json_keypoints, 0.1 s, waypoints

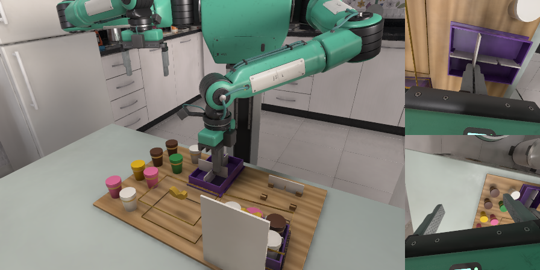R 434 -281 261, 1 0 -100, 0 100 0, 110. L 629 -37 62, 0 0 -100, -93 36 0, 1. Base. Camera 1206 45 469, -86 -18 -47, -18 98 -4
{"right": {"points": [433.4, -281.5, 380.7, 434.4, -346.1, 260.5, 434.4, -216.1, 260.9]}, "left": {"points": [628.6, -37.5, 182.0, 618.8, -33.4, 62.0, 638.7, -41.1, 62.0]}, "base": [0.0, 0.0, 0.000]}

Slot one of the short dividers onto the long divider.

{"right": {"points": [434.6, -280.8, 380.5, 434.4, -345.9, 260.5, 434.5, -215.9, 260.5]}, "left": {"points": [628.4, -37.2, 168.2, 619.0, -33.2, 48.2, 637.6, -40.6, 48.2]}, "base": [0.1, -0.3, 0.000]}
